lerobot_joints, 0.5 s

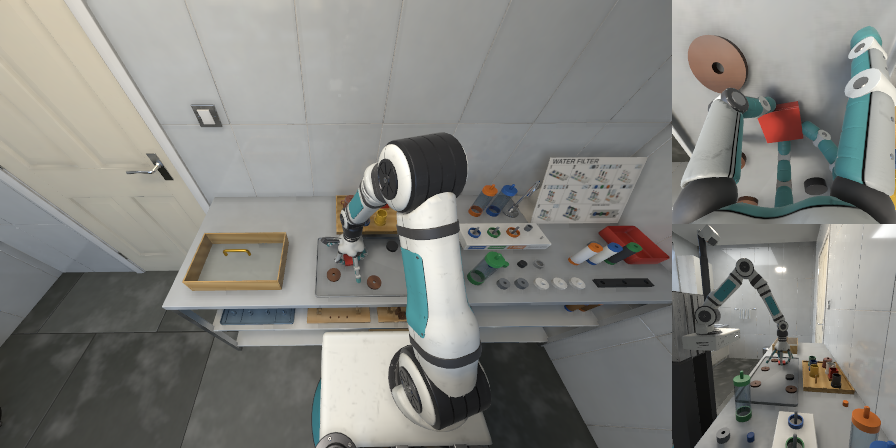R joints -16 34 119 0 28 71, 496 126 27, 0 0 -100, 57 -82 0, 46, tips 0 -30 146, 100 -32 139, 18 24 145, -19 27 146, -100 -33 140. Torso joints 699. Base. Camera 20 187 820, 64 -1 -77, -1 -100 0
{"j1.pos": -15.9, "j2.pos": 33.5, "j3.pos": 118.6, "j4.pos": 0.3, "j5.pos": 27.7, "j6.pos": 71.1, "grip.pos": 29, "thumb_x.pos": 0.0, "thumb_y.pos": -29.6, "thumb_z.pos": 145.6, "index_x.pos": 100.1, "index_y.pos": -32.5, "index_z.pos": 139.4, "middle_x.pos": 18.3, "middle_y.pos": 23.7, "middle_z.pos": 145.4, "ring_x.pos": -19.5, "ring_y.pos": 27.2, "ring_z.pos": 146.4, "little_x.pos": -100.0, "little_y.pos": -32.6, "little_z.pos": 139.9, "t1.pos": 698.9, "forward.pos": 0.0, "left.pos": 0.0, "turn_left.pos": 0.0}

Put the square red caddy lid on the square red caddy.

{"j1.pos": -9.0, "j2.pos": 32.6, "j3.pos": 107.3, "j4.pos": 0.2, "j5.pos": 39.9, "j6.pos": 66.3, "grip.pos": 20, "thumb_x.pos": 0.0, "thumb_y.pos": -13.6, "thumb_z.pos": 138.6, "index_x.pos": 92.7, "index_y.pos": -30.7, "index_z.pos": 143.9, "middle_x.pos": 8.0, "middle_y.pos": 15.8, "middle_z.pos": 140.4, "ring_x.pos": -7.5, "ring_y.pos": 10.4, "ring_z.pos": 137.5, "little_x.pos": -96.5, "little_y.pos": -31.4, "little_z.pos": 142.1, "t1.pos": 698.9, "forward.pos": 0.1, "left.pos": 0.0, "turn_left.pos": 0.0}
